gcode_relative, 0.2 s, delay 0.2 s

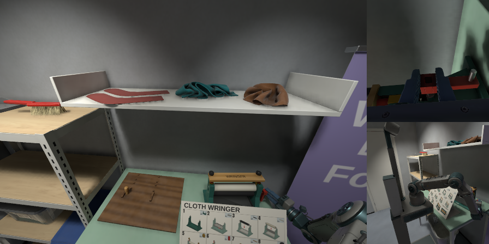R 610 -270 100, 86 52 0, 0 1 -100, 23. Base. Camera 15 160 808, 90 10 -42, 11 -99 0

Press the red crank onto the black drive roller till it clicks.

G91 G1 X0.0 Y1.5 Z0.4 A0.4 B-3.9 C-0.5 S0.0
